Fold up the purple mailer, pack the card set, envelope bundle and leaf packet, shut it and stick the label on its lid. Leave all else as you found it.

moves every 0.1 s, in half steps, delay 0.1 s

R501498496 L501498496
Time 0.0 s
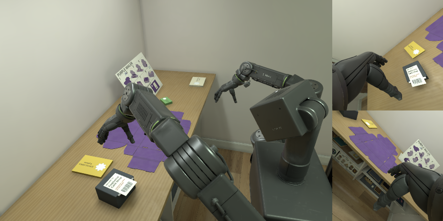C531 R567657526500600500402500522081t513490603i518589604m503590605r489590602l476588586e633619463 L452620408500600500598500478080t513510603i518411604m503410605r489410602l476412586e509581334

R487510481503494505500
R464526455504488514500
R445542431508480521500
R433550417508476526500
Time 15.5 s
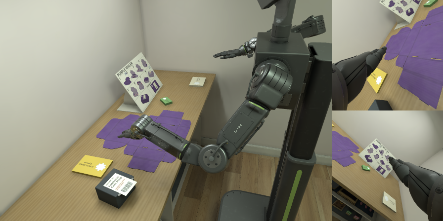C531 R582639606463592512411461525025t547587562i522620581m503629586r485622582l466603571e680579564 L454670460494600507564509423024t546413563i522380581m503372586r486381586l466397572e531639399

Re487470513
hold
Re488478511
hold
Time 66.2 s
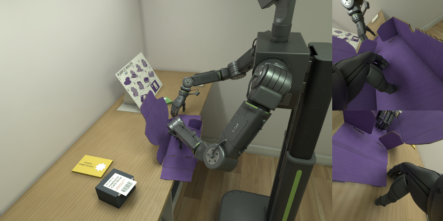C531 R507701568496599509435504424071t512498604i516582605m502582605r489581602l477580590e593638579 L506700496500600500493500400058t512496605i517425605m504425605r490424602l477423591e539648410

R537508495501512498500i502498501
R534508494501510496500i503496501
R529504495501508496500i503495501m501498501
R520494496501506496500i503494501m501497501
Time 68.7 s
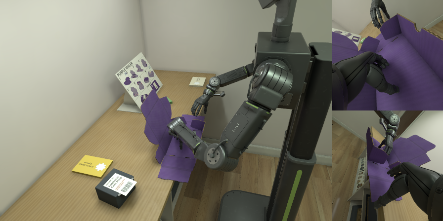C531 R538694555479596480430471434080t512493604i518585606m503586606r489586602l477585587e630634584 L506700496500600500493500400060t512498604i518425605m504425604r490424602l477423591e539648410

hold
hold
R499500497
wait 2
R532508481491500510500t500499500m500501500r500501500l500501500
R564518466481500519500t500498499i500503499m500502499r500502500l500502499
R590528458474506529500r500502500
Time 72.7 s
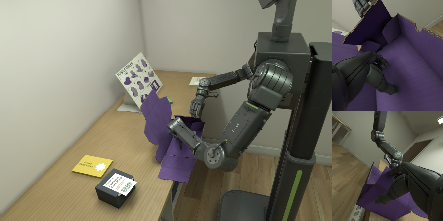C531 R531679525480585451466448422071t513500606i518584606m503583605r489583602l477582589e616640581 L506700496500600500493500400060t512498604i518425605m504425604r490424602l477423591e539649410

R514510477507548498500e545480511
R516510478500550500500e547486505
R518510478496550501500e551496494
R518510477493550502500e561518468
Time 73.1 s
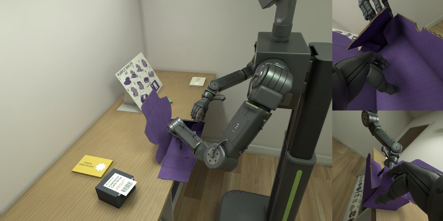C531 R533681522471588463445453431071t513500606i518585606m503583605r489583602l477582589e623637583 L506700496500600500493500400060t512498604i518425605m504425604r490424602l477423591e539648410

R516508478493550502500e578542431
R509506478495550503500e589562388
R504506482497552501500e591572351
R496508486499552502500e583568325
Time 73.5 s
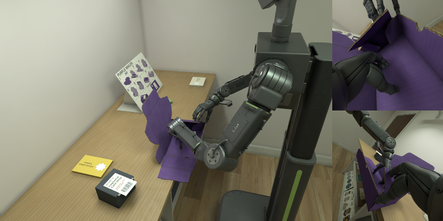C531 R536682519461586468429450450071t513500606i517584606m503583605r489583602l477582589e634642575 L506700496500600500493500400060t512498604i518425605m504425604r490424602l477423591e539649410

R490508491500552500500
R484510497500546500500
R477510501500538500500
R466510506501524503500r500496500l500498501
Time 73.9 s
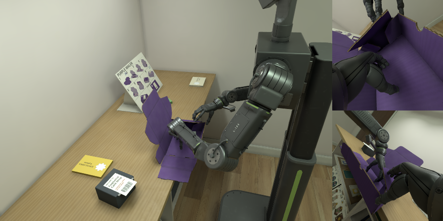C531 R535682517452585479420448472071t513500606i518584606m503583605r489583602l477582589e646651549 L506700496500600500493500400060t512497604i518425605m504425604r490424602l477423591e539648410

R460510508
R466508508501506503500
R477508505500502500500
hold
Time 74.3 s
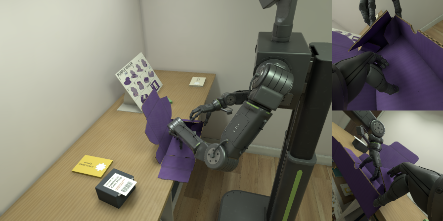C531 R530683518448584484418446481075t514496605i517584606m503583605r489580602l477580590e644655539 L506700496500600500493500400060t512497604i518425605m504425604r490424602l477423591e539648410

hold
hold
hold
hold
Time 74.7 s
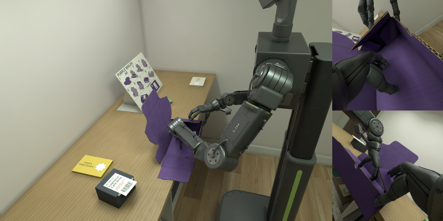C531 R529683518448584484418446482075t514496605i517584606m503583605r489580602l477580590e643655538 L506700496500600500493500400060t512497604i518425605m504425604r490424602l477423591e539648410

hold
hold
L501472484500504500500
L503432472
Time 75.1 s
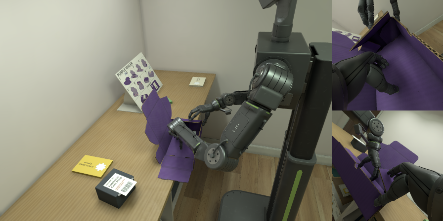C531 R529683518448584484418446482075t514496605i517584606m503583605r489580602l477580590e643655538 L506700496500600500493500400060t512497604i518425605m504425604r490424602l477423591e539648410

L504402461506498500500
L508394456510488501500t500501500
L512406456516474501500
L514414456518464502500
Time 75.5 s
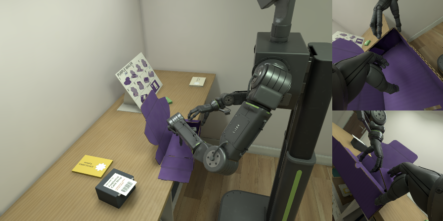C531 R528683518448584484418446481074t513498605i517586605m503583605r489580602l477580590e643655538 L506689491500600503494502400059t513496605i517425605m504425605r490424602l477423591e538646403

L514422456522458503500
L514424458522456503500
L507428465524456504500
L499428477523456506500
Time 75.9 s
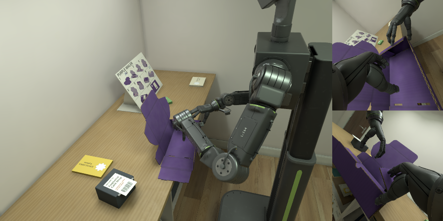C531 R528683518448584484418446481073t513499605i517586605m503583605r489580602l477580590e643655538 L508676485496599513515513402059t513497605i517425605m504425605r490424602l477423591e544644391

L483432494522456509500i500499500e542518493
L468434513522456511500
L455438527520456515500
L448440536520456517500
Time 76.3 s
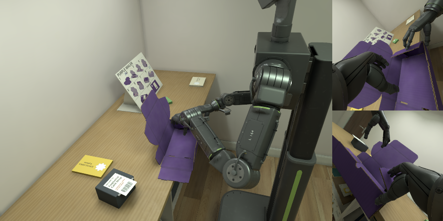C531 R528683518448584484418446481073t513499605i517586605m503583605r489580602l477580590e643655538 L506665483488596524537526411060t513497605i518424605m504425605r490424602l477423591e551645388

L444440541520456517500
L444440543520456517500
L443440544519456519500
L443440546519456519500
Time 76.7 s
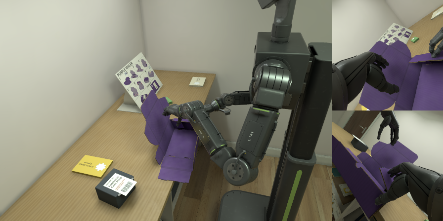C531 R528683518448584484418446481073t513499605i517586605m503583605r489580602l477580590e643655538 L496655489474592529554539425060t513497605i518424605m504425605r490424602l477423591e554652399

L441440546519456519500
L441440546521458520500
L441442546519458519500e496512602
L439444545519460519500e472498584
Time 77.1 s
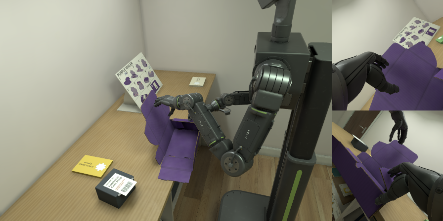C531 R528683518448584484418446481073t513499606i517586605m503583605r489580602l477580590e643655538 L486646496458586530565552444060t513497605i518424605m504425605r490424602l477423591e555657415

L424456545514466515500e436478553
L410474542511476512500e413462526
L414506531506486506500e427464510
L435532519e459478503
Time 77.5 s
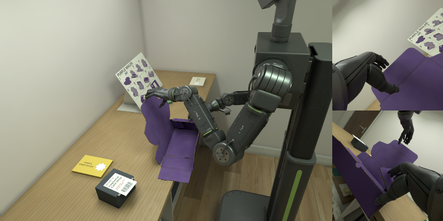C531 R528683518448584484418446481073t513499606i517587605m503583605r489580602l477580590e643655538 L474638504446579528570561463060t513497605i518424605m504425605r490424602l477423591e548656426

L480540504e498500493
L523532493e524514485
L558516483e541520478
L576502479e549520474
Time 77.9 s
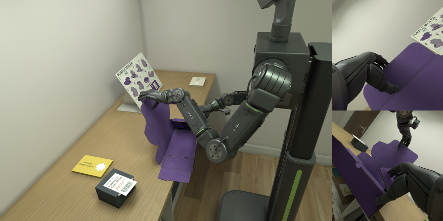C531 R528683518448584484418446481073t513499606i518587605m503583605r489580602l477580590e643655538 L468643506444578528570563466060t513497605i518424605m504425605r490424602l477423591e544654426

L585492478e551520475
L590488477e551518475
L590488477i500504501e550518476
L588490476i500506501e552516477
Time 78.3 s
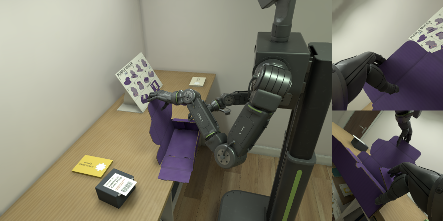C531 R528683518448584484418446481073t513499606i518587605m503583605r489580602l477580590e643655538 L480642502443577528569563466062t513497605i517420605m504425605r490424602l477423591e552657422

L576492479i500506501e544512481
R501500498501500498500 L561492482i500505501
R497504497505500485500 L540494488i500503500
R491508495509500472500e469518467 L521496494
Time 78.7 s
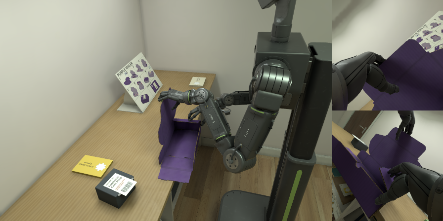C531 R528683518449584484418446481073t513499606i518587605m503583605r489580602l477580590e643655538 L493641499444578528570563466059t513497605i518426606m504425605r490424602l477423591e559659418

R487512496513502460500e449522469 Li500499500
R485516495515504454500r500503500l500503499e438524484 Li500498500
R484520497514506452500r500500499l500501500e430522496 Li500498500
R487524500513508454500r500503500l500503499e429518504
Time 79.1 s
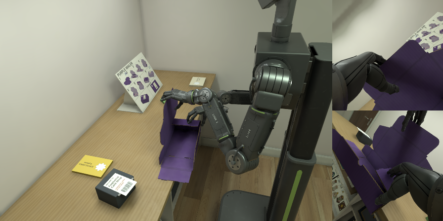C531 R527685518464593489410463479072t513499606i518585606m503583605r489580602l477581590e637658534 L495640498444578528570563466059t513497605i518426606m504425605r490424602l477423591e561659418

R491520501509506465500r500499500l500499500e448512506 Li500499500
Re469506505
hold
hold
